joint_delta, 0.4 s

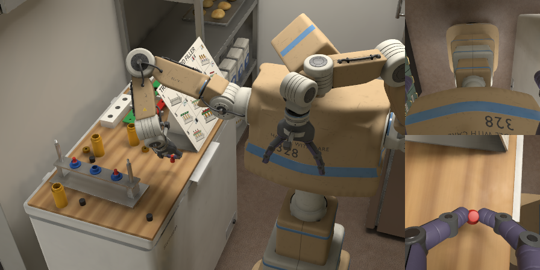R joints 0 114 -45 133 -69 6 26, -4 -515 90, -54 -3 -84, -7 100 1, 7, tips 0 -11 145, 0 12 146. L joints 167 -14 -126 77 -28 84 -63, 284 -9 434, 0 0 -100, 0 -100 0, 126, tips 0 75 146, 0 -74 147. Torso joints 541. Base. Camera 1335 195 1390, -72 -31 -63, -36 93 -5

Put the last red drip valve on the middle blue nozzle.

R352571642521511406311493t500511495i500484493 L501501501501499500500500 B500500500
